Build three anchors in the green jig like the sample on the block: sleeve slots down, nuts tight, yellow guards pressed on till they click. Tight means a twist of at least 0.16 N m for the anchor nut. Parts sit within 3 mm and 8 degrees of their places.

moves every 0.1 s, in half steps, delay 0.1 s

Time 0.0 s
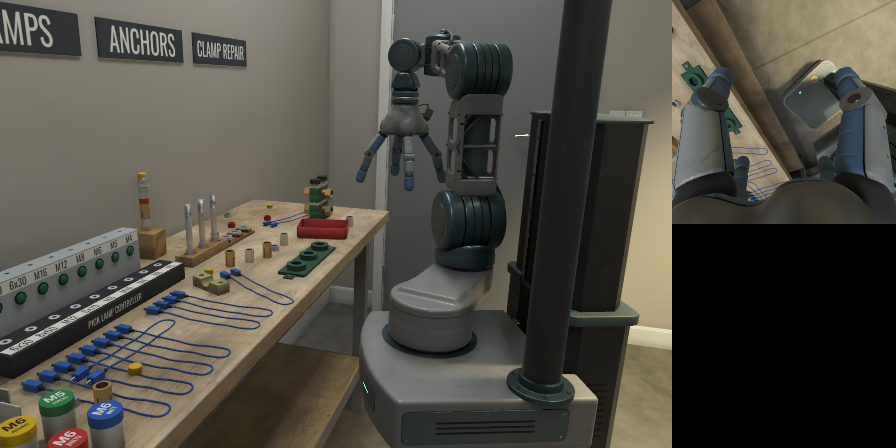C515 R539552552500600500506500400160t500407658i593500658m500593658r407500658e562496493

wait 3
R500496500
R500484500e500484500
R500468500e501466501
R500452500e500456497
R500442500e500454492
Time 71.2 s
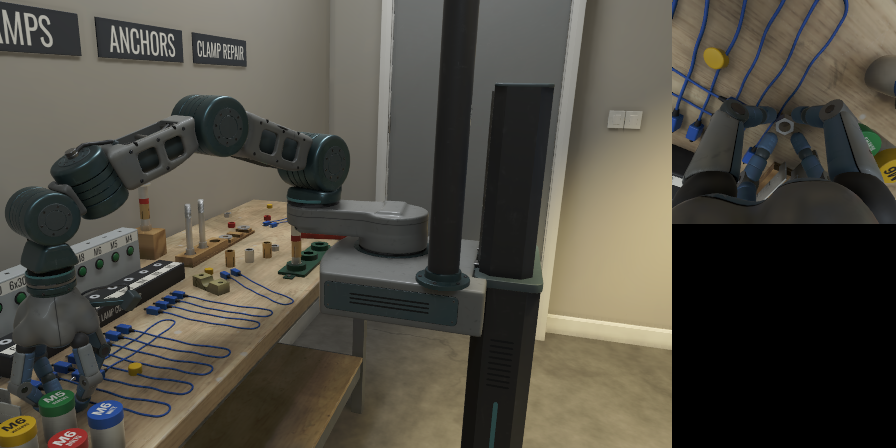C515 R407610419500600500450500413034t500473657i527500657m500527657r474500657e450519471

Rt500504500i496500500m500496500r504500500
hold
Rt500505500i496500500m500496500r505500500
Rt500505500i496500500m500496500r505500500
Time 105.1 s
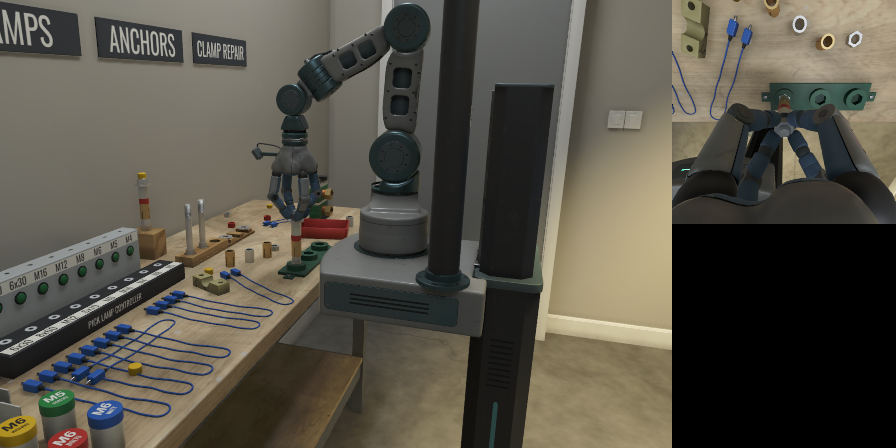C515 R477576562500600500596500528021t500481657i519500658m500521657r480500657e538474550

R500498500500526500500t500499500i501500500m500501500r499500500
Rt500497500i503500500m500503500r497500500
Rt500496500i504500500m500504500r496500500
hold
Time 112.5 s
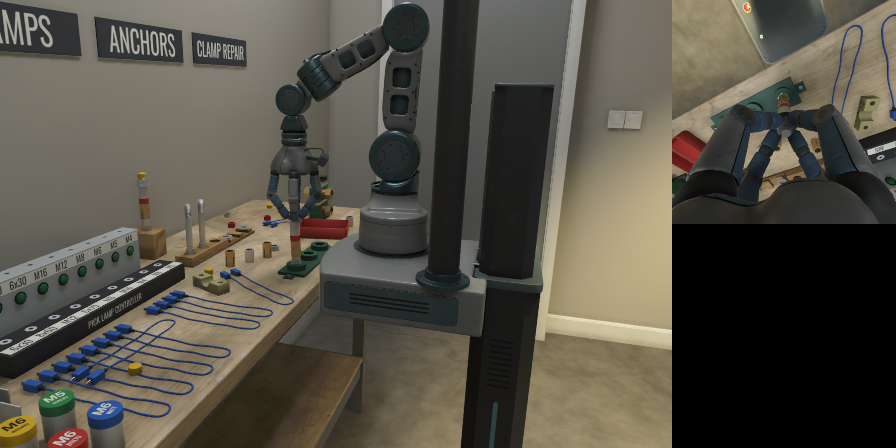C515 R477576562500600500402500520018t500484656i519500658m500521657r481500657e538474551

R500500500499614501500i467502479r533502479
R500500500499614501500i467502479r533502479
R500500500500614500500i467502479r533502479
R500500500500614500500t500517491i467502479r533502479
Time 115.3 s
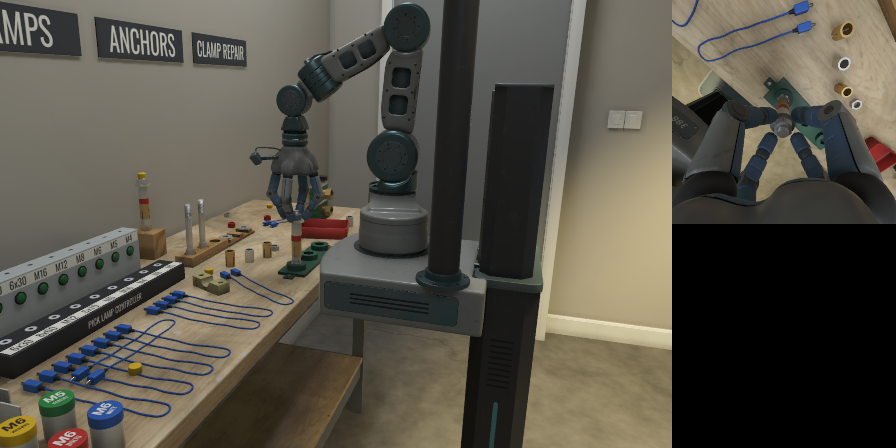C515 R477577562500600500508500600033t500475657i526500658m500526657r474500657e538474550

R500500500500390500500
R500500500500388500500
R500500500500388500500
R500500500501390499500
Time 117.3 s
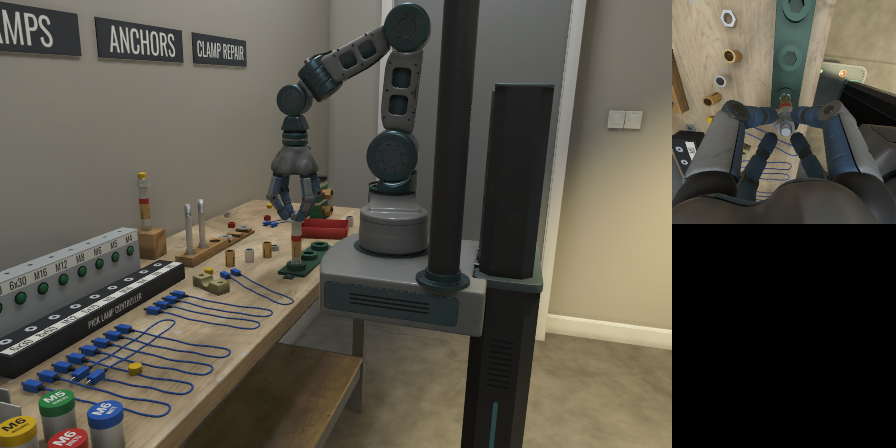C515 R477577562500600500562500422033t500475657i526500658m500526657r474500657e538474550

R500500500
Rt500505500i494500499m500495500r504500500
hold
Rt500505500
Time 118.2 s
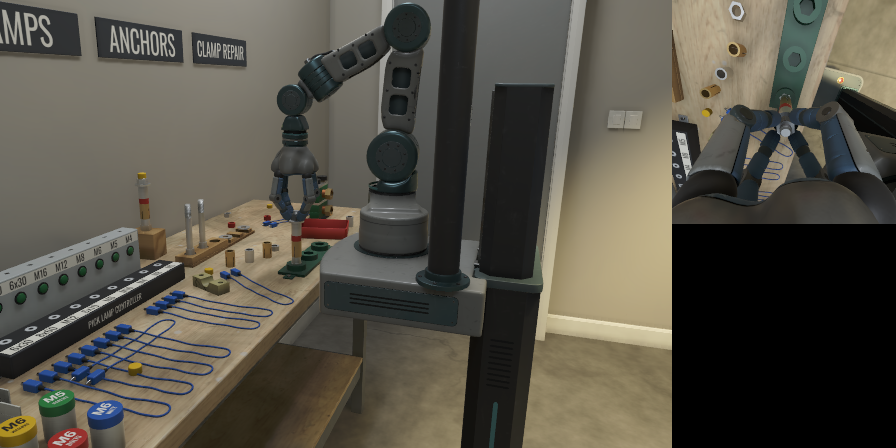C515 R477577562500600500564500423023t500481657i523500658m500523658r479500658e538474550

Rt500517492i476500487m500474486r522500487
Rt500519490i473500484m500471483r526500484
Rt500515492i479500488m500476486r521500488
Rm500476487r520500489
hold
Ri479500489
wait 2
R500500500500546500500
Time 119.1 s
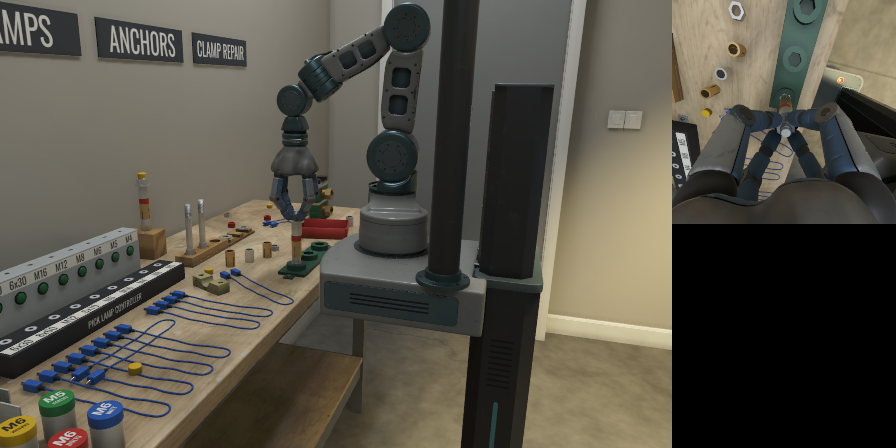C515 R477577562500600500564500423019t500483657i520500657m500521657r481500656e538474550

R500500500500592500500
R500500500500612500500t500515492i478500488m500474486r521500488
R499500499500614500500t500517490i475500485m500472483r524500485
R499500499500614500500t500519489i472500483m500469481r527500483
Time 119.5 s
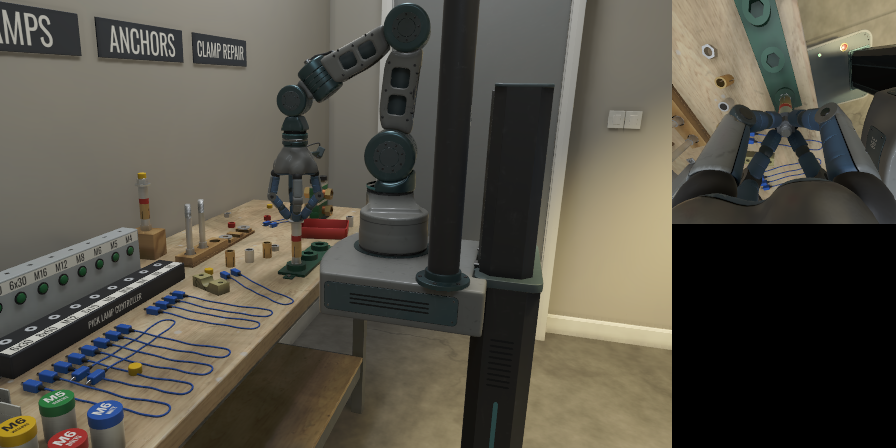C515 R477577562500600500496500400018t500483657i520500657m500520657r481500656e538474550

R499500499500614500500t500520488i470500481m500467479r528500482
R500500500500614500500t500520489i471500482
R500500500500616500500e499498504
R500500500499614501500
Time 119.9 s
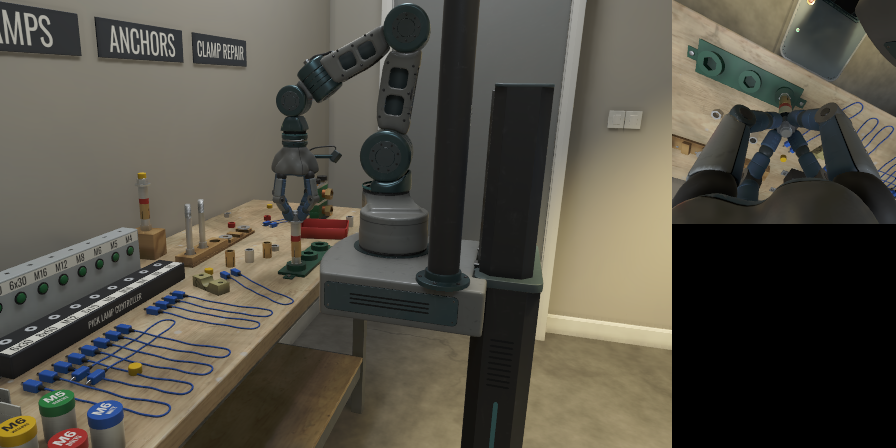C515 R477577562500600501424501435018t500483656i520500656m500520657r482500656e538474550

R501500499499614501500
R499500499499614501500
R497500500500614500500
R500500500500614500500
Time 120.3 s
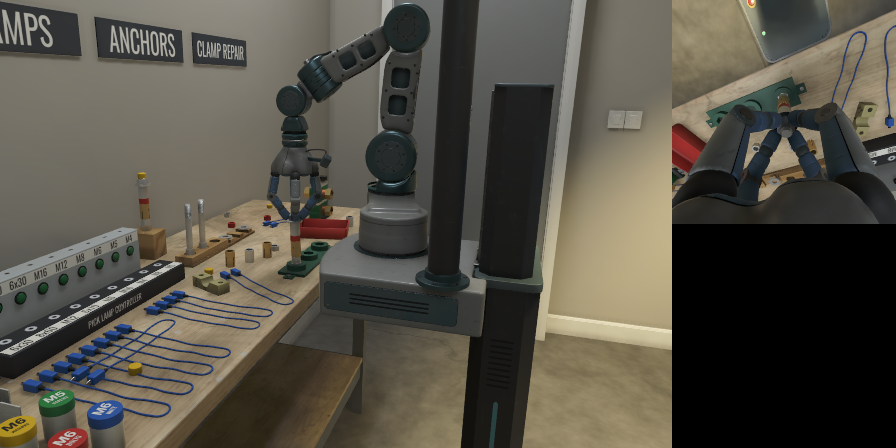C515 R477577562500600500401500512018t500484656i520500656m500520657r482500656e538474550

R500500500499616501500
R500500500499616501500
R500500500499614501500e499498504
R499500501500614500500
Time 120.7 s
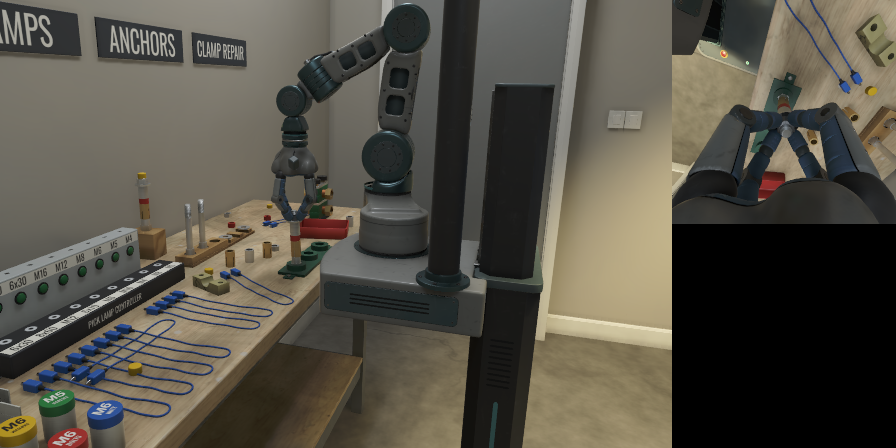C515 R477577562500600500441500581018t500484656i520500657m500520657r482500656e538474550

R500498500500614500500
R497498500499614501500
R500500500500608503500
R501500501501570501500
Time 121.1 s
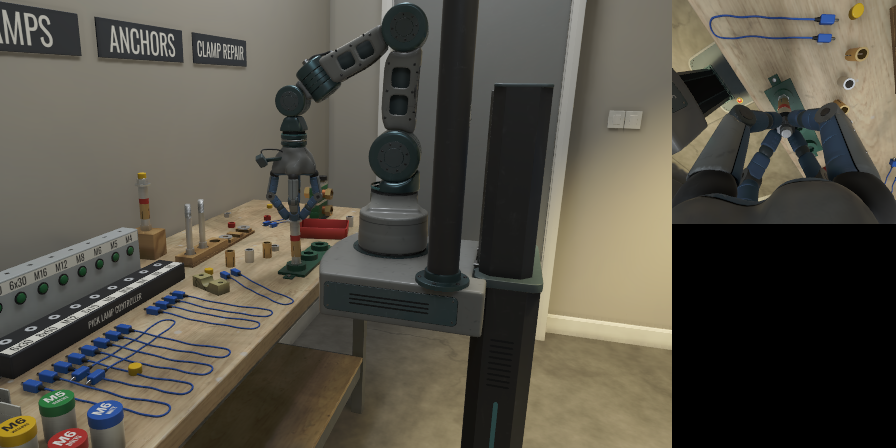C515 R478577562500600500518500598018t500484656i520500657m500520657r482500656e538474551

R499498501500528500500
R497498500
hold
hold
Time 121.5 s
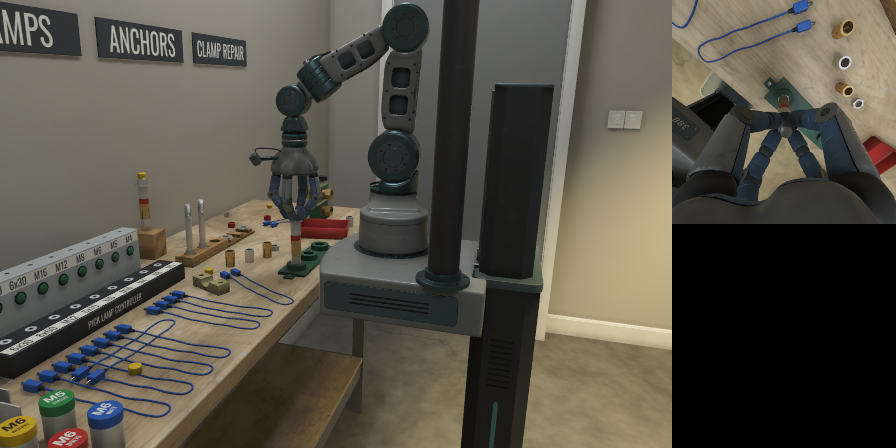C515 R478577562500600500530500595018t500484656i520500657m500521657r482500656e537474551

R500498500501532501500t500519490i470501482r528501483
R500498500501566501500i470501482r528501483
R499498501500582500500i470501482r528501483
R499498501499584501500t500518490i470501481r528501482
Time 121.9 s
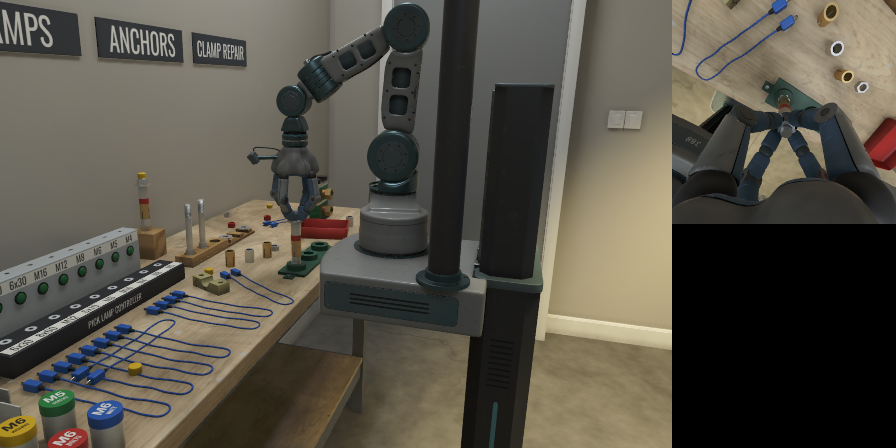C515 R477577562500600500562500578017t500486656i519500656m500523658r482500656e537474550

R500500500500584500500t500515491i472501482m500464477r529501482
R503500500500578500500i473502483r529502482
R503500500500552500500t500514492i474502483r529502482
Ri473502483r529502482
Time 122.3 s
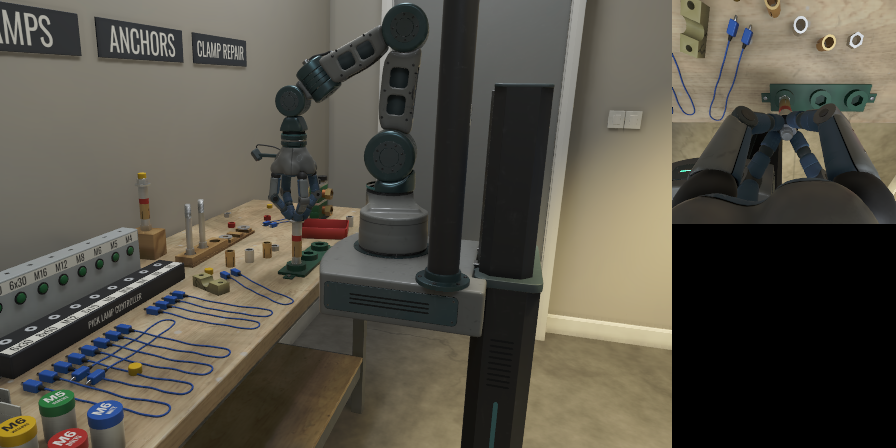C515 R477577562500600500592500540019t500487655i518500656m500525659r482500656e537474550

Ri473503483r529503482
Rt500514492i473503483m500462476r529503482
Ri473503483r529503482
Rt500507496i486502492m500479490r515502492
Rt500501500i499500500m500500501r501500500
Rt500498500i502500500m500502500r498500500
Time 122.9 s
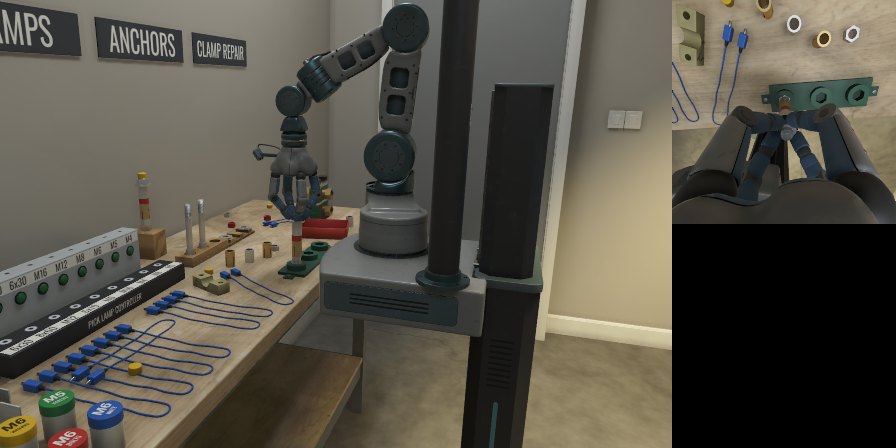C515 R477577562500600500592500538021t500486656i519500656m500525659r481500656e538474550

Rt500496500i504500500m500504500r496500500
R501500501t500489500i508500500m500506498r492500500
Rt500487501i510500500r490500500
Rt500487502i506500501m500501499r495500501
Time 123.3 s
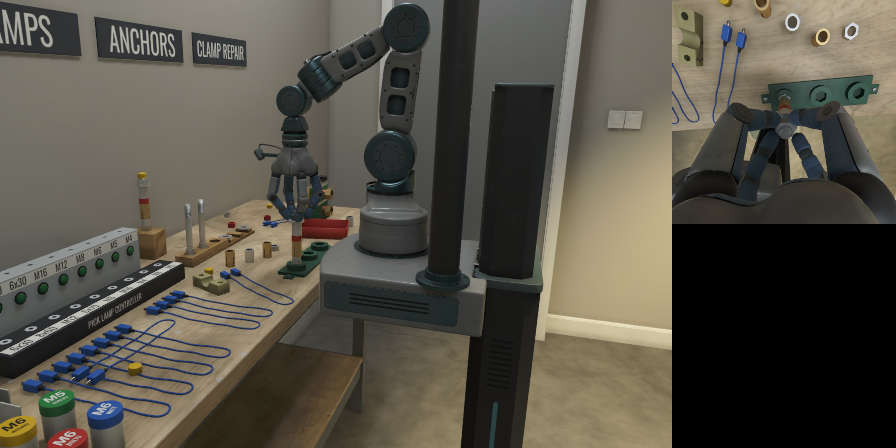C515 R478577562500600500593500537036t500476656i526500657m500531658r474500657e538474550

Rt500495501m500498499
Rt500500501
Rm500498500
Rt500501500
Rm500499500
hold
R499498499
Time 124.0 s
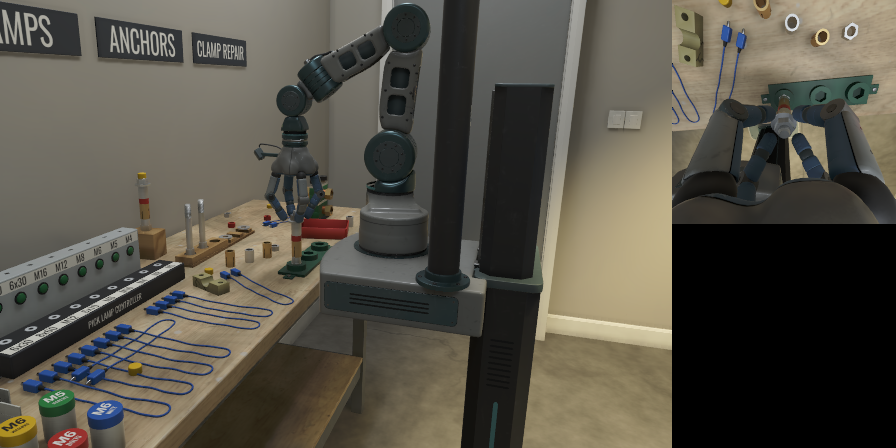C515 R477577562500600500593500537038t500472657i529500657m500529658r472500658e538474550

R499484499
R498468493
R491456475500494500500
R481454454500484500500
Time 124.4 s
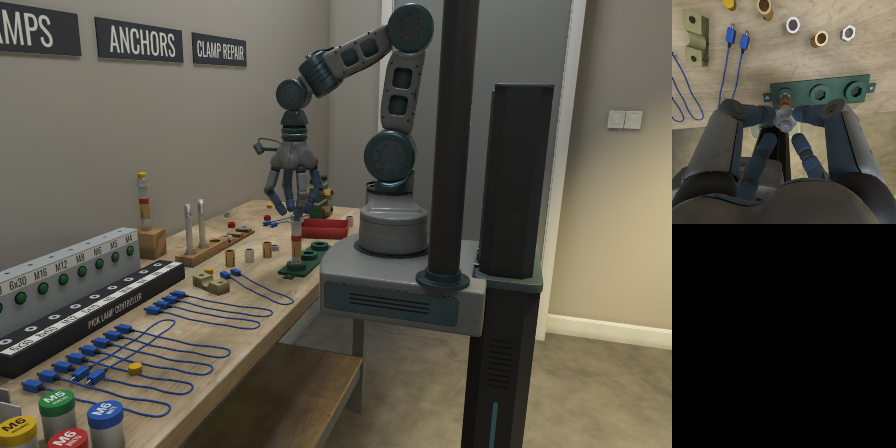C515 R477571560500600500592500538038t500472657i529500657m500529658r472500658e541475550

R466468429500476500500
R458486410500470500500
R457500401499468499500
R457504398499468499500
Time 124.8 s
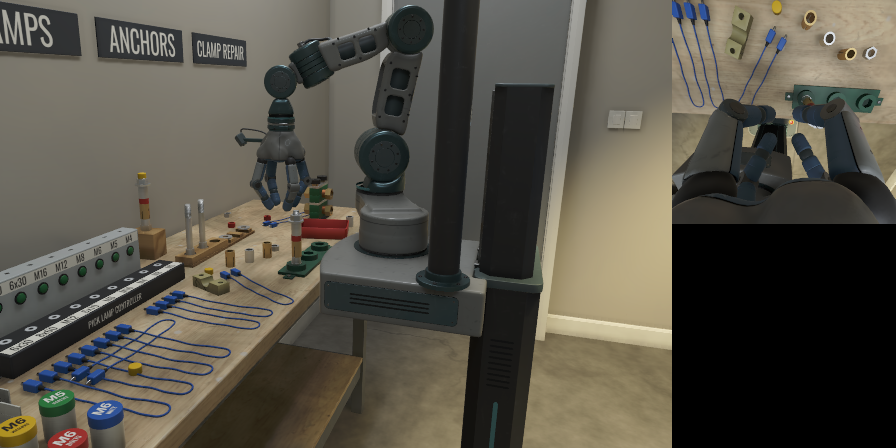C515 R468567543500600500583500556038t500472657i529500657m500529658r472500658e535475553

R457508398500468500500
R455514399500468500500
R457520401497468500500
R457524403497468500500
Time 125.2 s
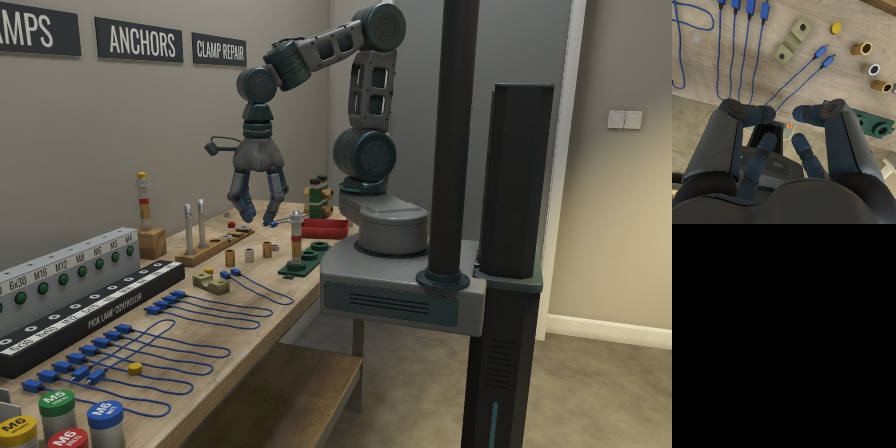C515 R459570522500600501568499574038t500472657i529500657m500529658r472500658e517474550

R457528403499466501500
R457534403499468501500
R458536405499468501500e424514438
R460536406499468501500e428520434
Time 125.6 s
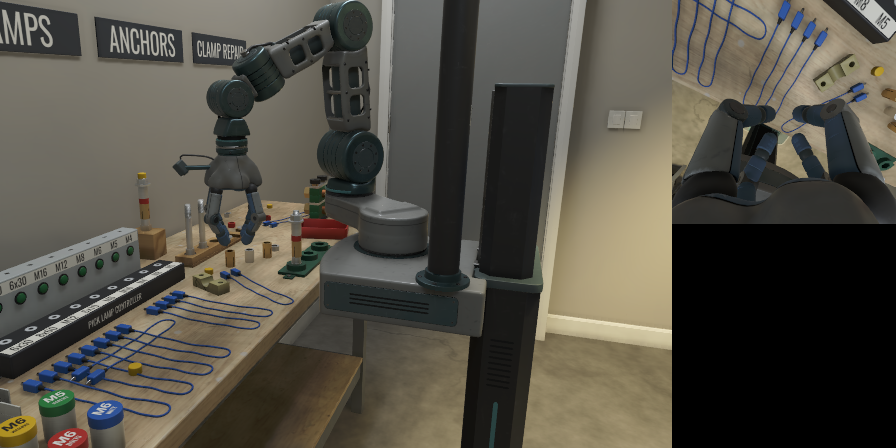C515 R449577501500600500548499588038t500472657i529500657m500529658r472500658e499475538

R460536406499468501500e430522431
R457536403499468501500
R457538406499468501500
R458536408499468501500
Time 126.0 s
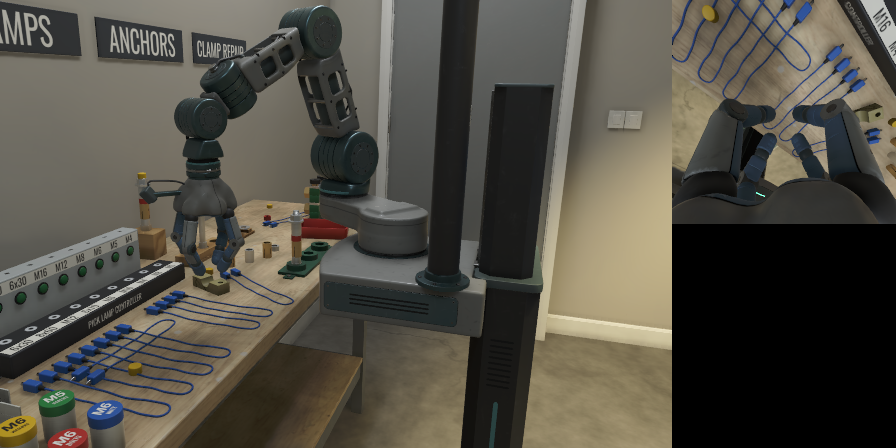C515 R440584482500600501526499596038t500472657i529500657m500529658r472500658e484480523

R457536406499468501500
R458536405499468501500
R458536405499468501500
R458536408499468501500
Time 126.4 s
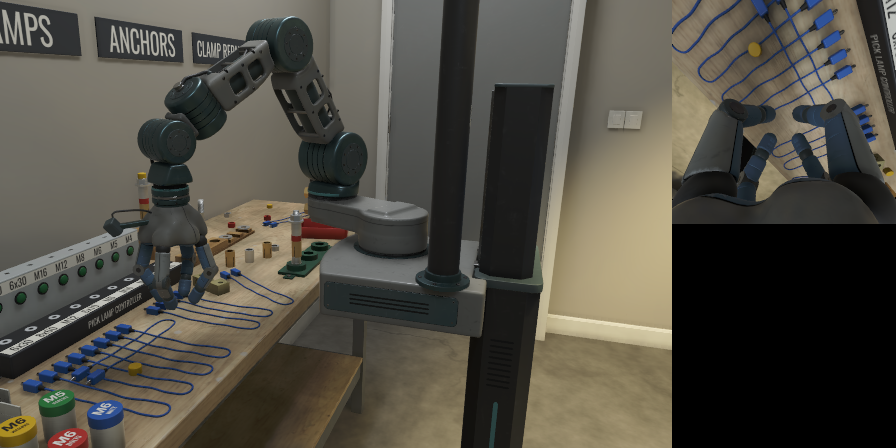C515 R431592462500600500503500600038t500472657i529500657m500529658r472500658e472487506

R457536409499468501500
R460536415499470501500
R470534433499478501500
R481530457499486501500
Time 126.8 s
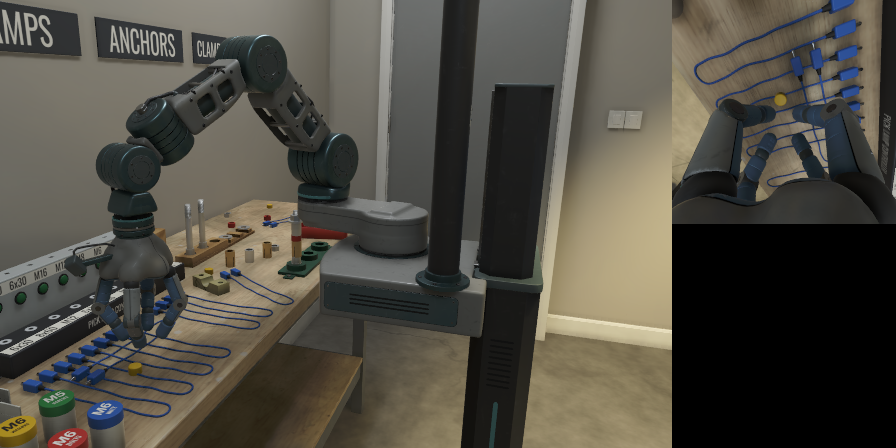C515 R423600444501600500482500598038t500472657i529500657m500529658r472500658e462496491

R490522482499492501500
R496516496
hold
R500504503
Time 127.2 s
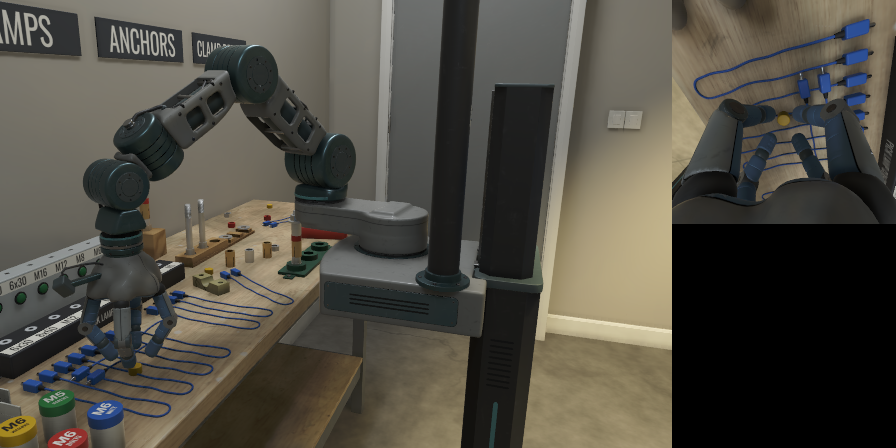C515 R422603442500600500479500598038t500472657i529500657m500529658r472500658e460499488

hold
hold
hold
R501510501
R503522503
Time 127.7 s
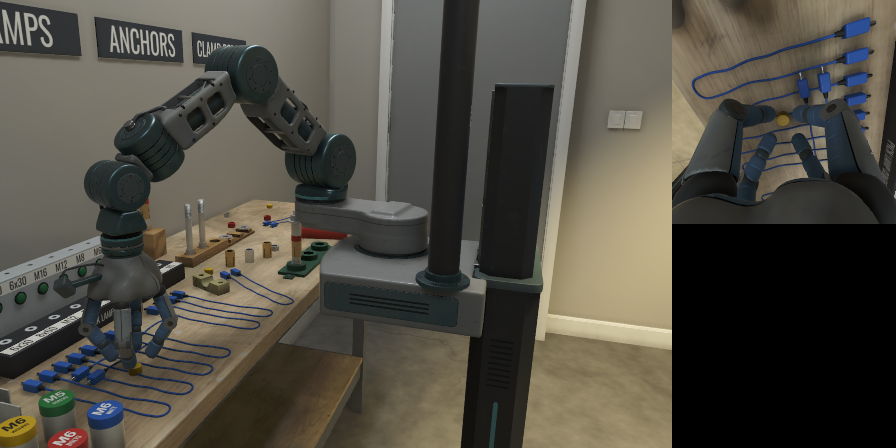C515 R422604442500600500479500598038t500472657i529500657m500529658r472500658e460499488

R503528503
R501526501
R501516501
hold
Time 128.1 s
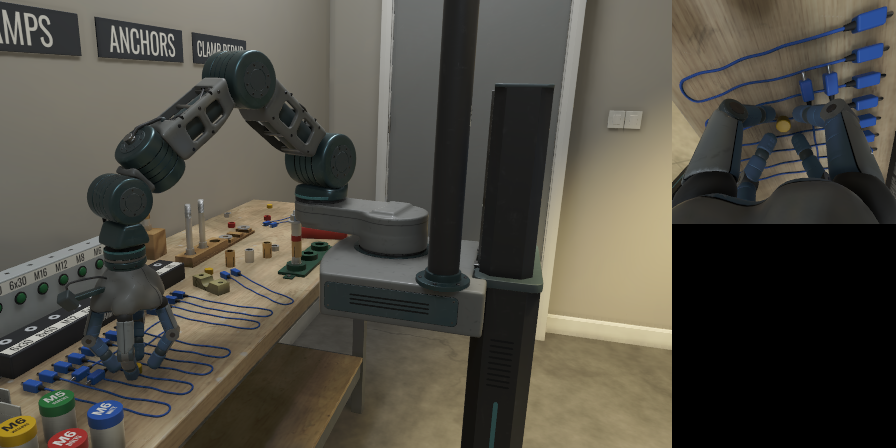C515 R422610442500600500479500598038t500472657i529500657m500529658r472500658e459501487

hold
Rt500505500i495500500m500495500r505500500
hold
Rt500505500i495500500m500495500r505500500
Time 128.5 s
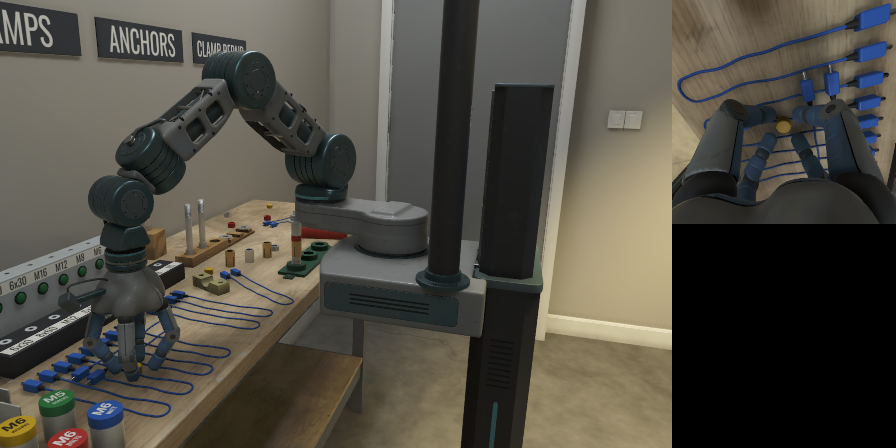C515 R423609442500600500479500598032t500475657i526500657m500526658r475500658e459501487

Rt500505500i495500500m500495500r505500500
Rt500505500i495500500m500495500r505500500
Rt500505500i495500500m500495500r505500500
Rt500505500i495500500m500495500r505500500
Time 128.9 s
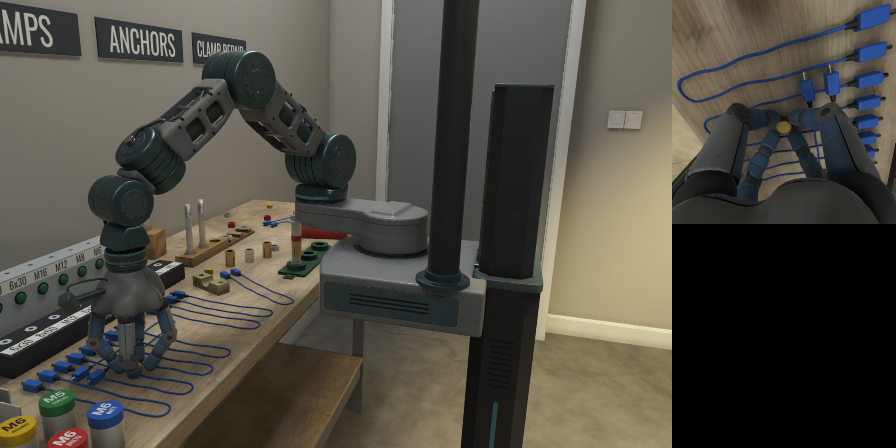C515 R423609442500600500479500598021t500481657i520500658m500520658r480500658e459501487

Rt500505500i495500500m500495500r505500500
Rt500501499i499500499m500498499r501500499
Rt500503498i494500497m500494497r506500497
Rt500506496i490500494m500489494r510500494
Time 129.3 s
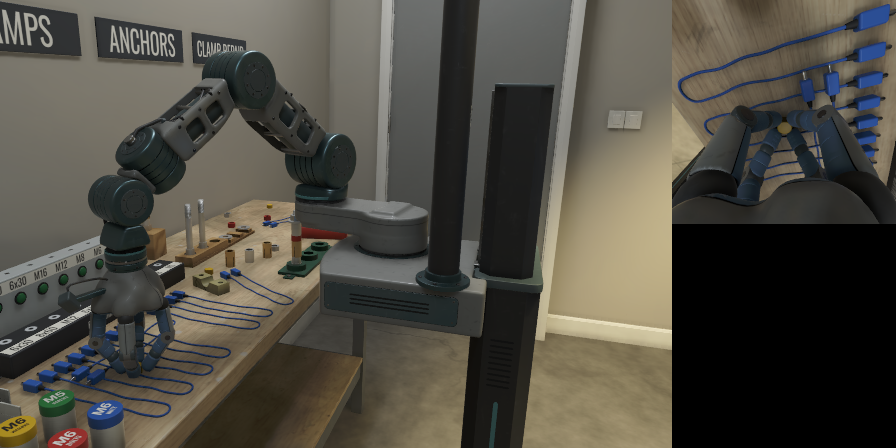C515 R423609442500600500479500598018t500482657i519500658m500519658r482500658e459501487

Rt500508496i487500494m500487494r513500494
Ri488500494m500488494r512500494
hold
hold
R501484501
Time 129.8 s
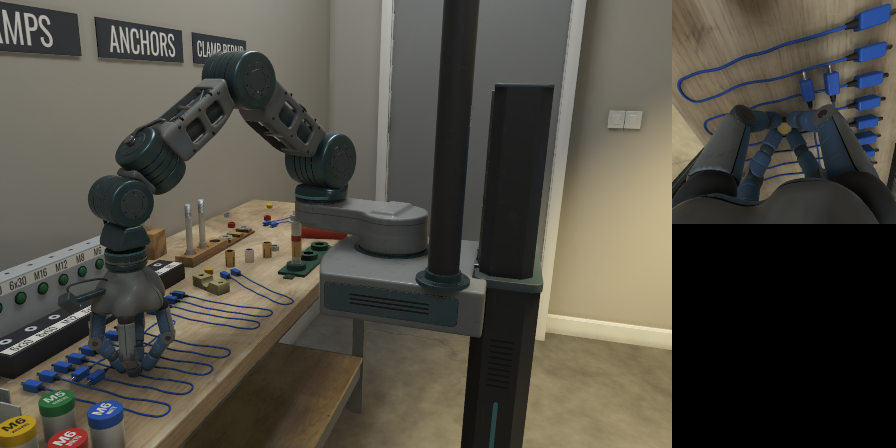C515 R423609442500600500479500598016t500483657i518500657m500518657r483500657e459501487

R503466506
R510448524500492500500
R519440546500484500500
R530446570500478500500
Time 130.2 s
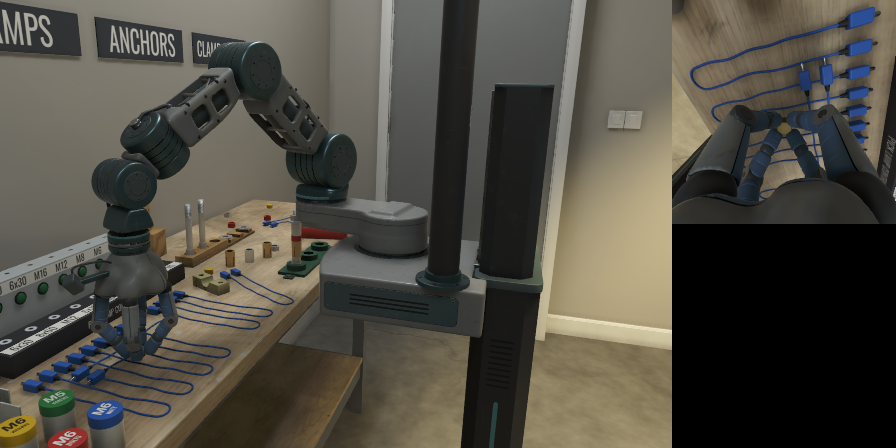C515 R425600447500600500474500596016t500483657i518500657m500518657r483500657e464495494

R539460587501474499500
R543470597501472499500
R543472599501472499500e550466584
R543472599501472499500
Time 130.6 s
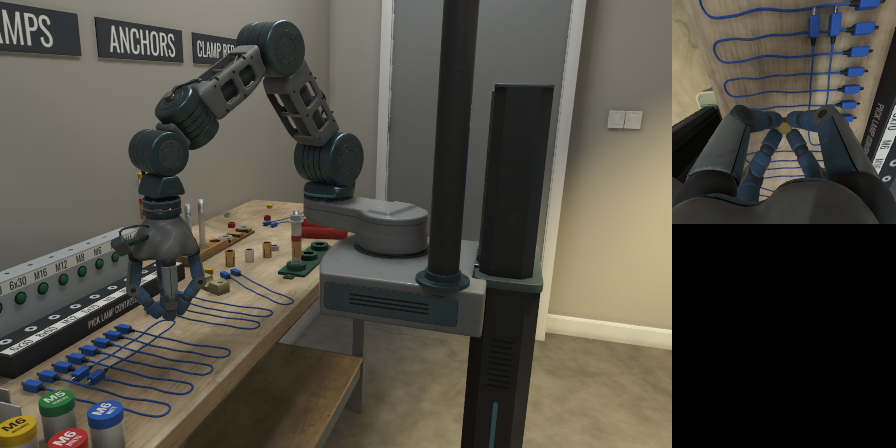C515 R434593466499600500455500589016t500483657i518500657m500518657r483500657e474486510

R543472599501472499500
R543472597501472499500
R545472598501472499500
R543472599501472499500
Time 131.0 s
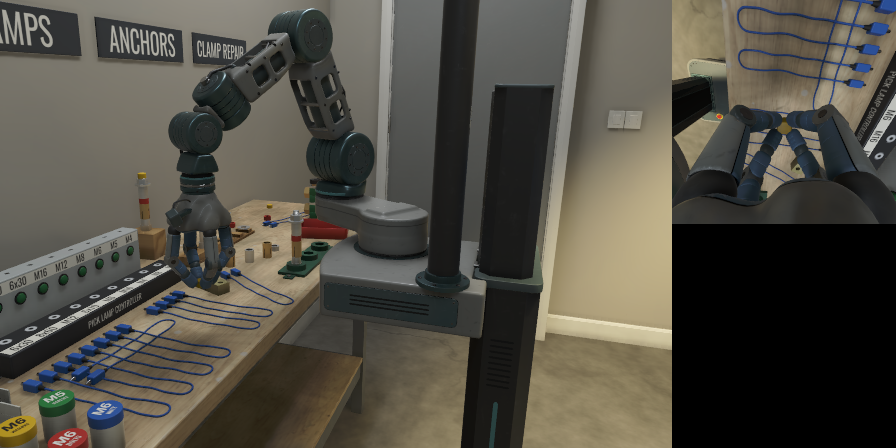C515 R443587486499600500438500578016t500483657i518500657m500518657r483500657e487479526

R543472599501472499500
R542474598501472499500
R542474598501472499500
R542472598501472499500
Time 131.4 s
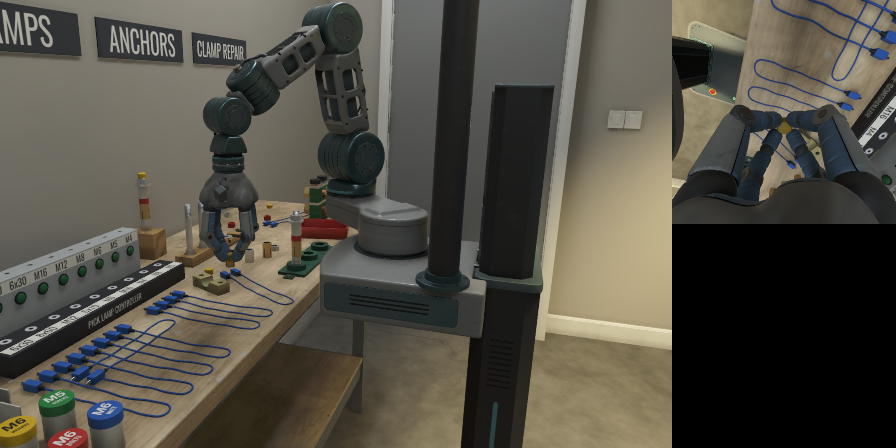C515 R453581507499600499423500564016t500483657i518500657m500518657r483500657e502475541

R543472599501472499500
R543472599501472499500
R543472597501472499500
R543472597501472499500
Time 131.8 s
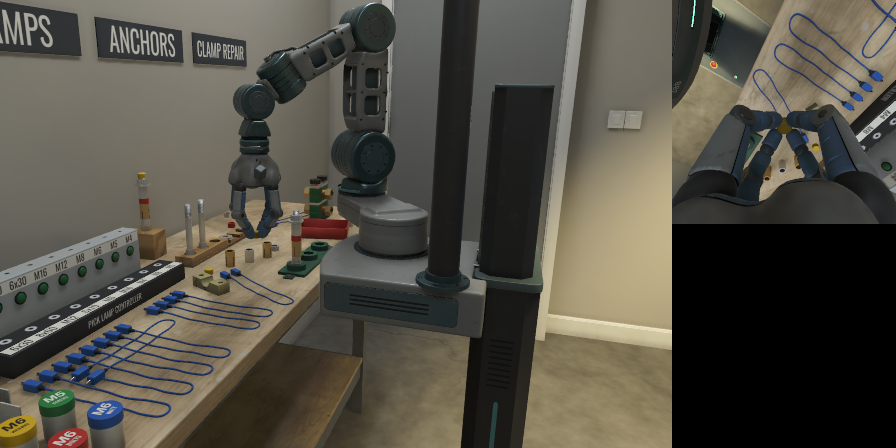C515 R462575527500600499412500547016t500483657i518500657m500518657r483500657e521474551

R542472598501472499500
R542472598501472499500e574498504
R542472598501472499500
R539474592503474500500
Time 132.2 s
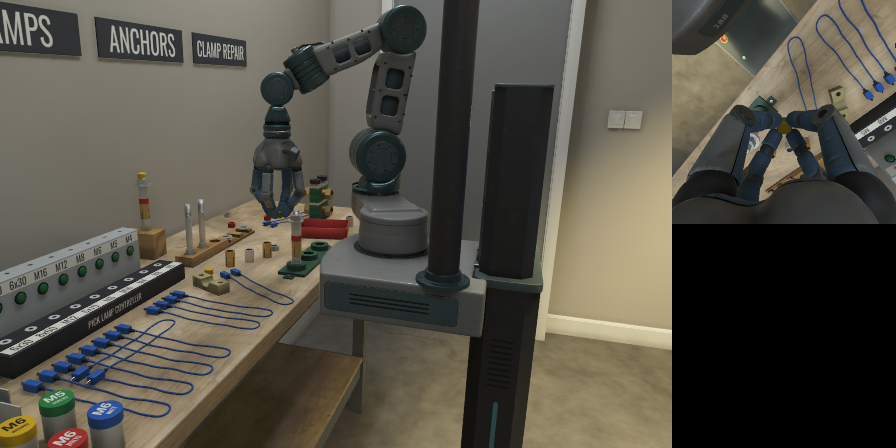C515 R472569548500600499404500528016t500483657i518500657m500518657r483500657e538475552

R535478583503476500500
R525490560501482499500
R515502539501490499500
R506512520
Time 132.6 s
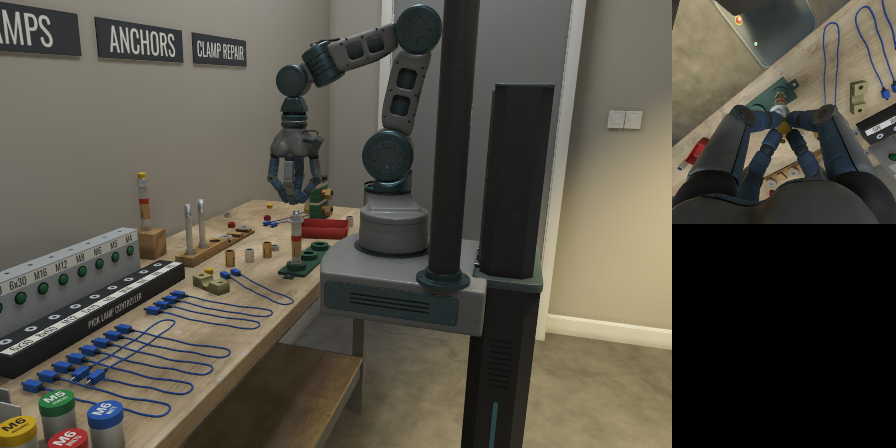C515 R478567561500600499401500515016t500483657i518500657m500518657r483500657e544475549

R502512507501498499500
R500508500
R499506499
hold
